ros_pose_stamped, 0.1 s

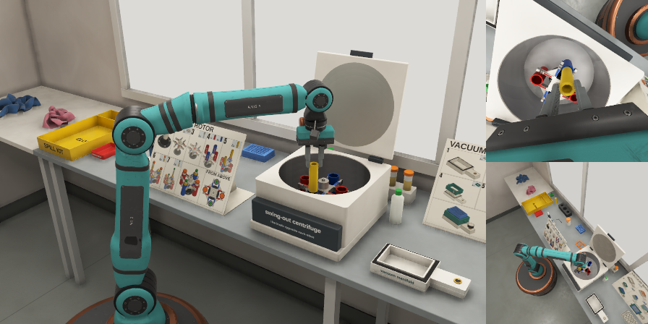R 567 -351 1066, 0 0 -100, -77 63 1, 28. Base. Camera -558 -1258 1773, 60 67 -44, 73 -68 -3
pose: {position: {x: 0.5671, y: -0.3512, z: 1.0657}, orientation: {x: 0.428, y: -0.904, z: -0.003, w: 0.001}}
gripper: {position: 0.0279}
base: {forward: 0.0000, left: 0.0000, turn_left: 0.000}

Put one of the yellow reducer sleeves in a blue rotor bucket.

pose: {position: {x: 0.5669, y: -0.3512, z: 1.0518}, orientation: {x: 0.428, y: -0.904, z: -0.004, w: -0.001}}
gripper: {position: 0.0000}
base: {forward: 0.0000, left: -0.0001, turn_left: 0.000}
